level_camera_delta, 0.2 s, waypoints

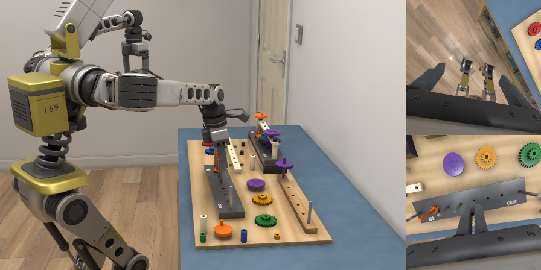R 54 491 1159, 18 98 2, 12 0 -99, 6. L -267 320 1671, 0 100 0, 70 0 -71, 110. Base. Camera 610, 0 33 94, 100 1 0

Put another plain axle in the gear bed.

R498505502500500500494 L500500500 B500500500
